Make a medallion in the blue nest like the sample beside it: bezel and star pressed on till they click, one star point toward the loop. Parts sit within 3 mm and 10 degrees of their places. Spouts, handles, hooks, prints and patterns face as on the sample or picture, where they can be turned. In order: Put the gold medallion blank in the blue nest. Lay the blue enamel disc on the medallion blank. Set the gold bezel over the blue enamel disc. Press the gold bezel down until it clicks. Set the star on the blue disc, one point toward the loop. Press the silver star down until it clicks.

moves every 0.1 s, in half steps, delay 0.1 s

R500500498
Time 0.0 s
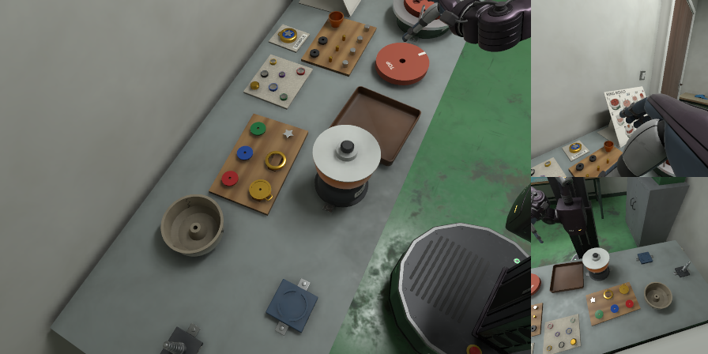C560 R559642426437570534511465593081t513490603i518589604m503590605r489590602l476588586e650614405

B501503501
B503513504
B507526508
B510539512
B512549516
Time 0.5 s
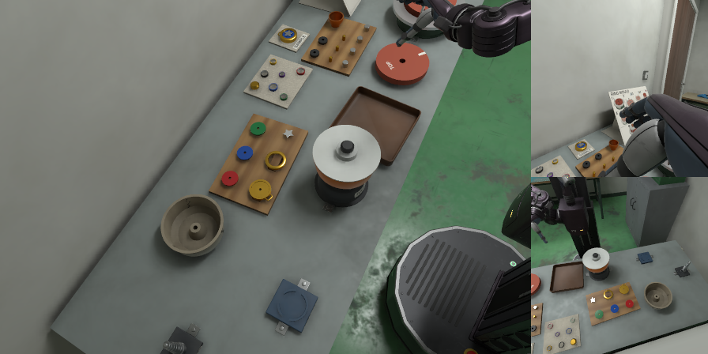C560 R553642421436570533509465593081t513490603i518589604m503590605r489590602l476588586e645614402

B514557519
B515563520
B516566521
B516566521
R500498498 B515562520
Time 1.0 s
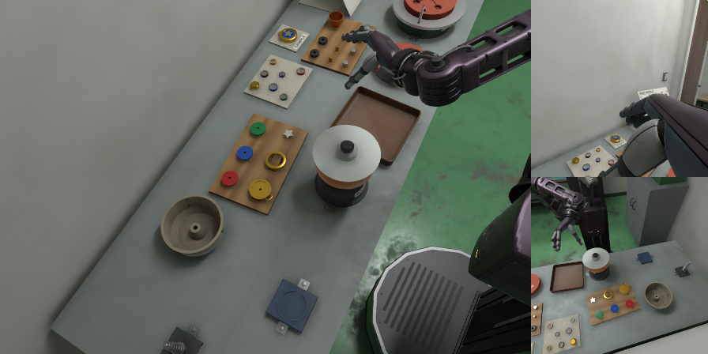C560 R522642394434570528503465594081t513490603i518589604m503590605r489590602l476588586e618614382

B514555518
B512547515
B509537512
B506524508
B503511504
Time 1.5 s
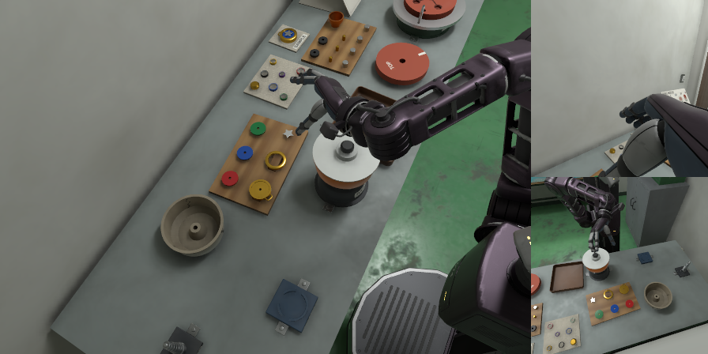C560 R499642370433570525498465594081t513490603i518589604m503590605r489590602l476588586e593614362

hold
hold
hold
hold
hold
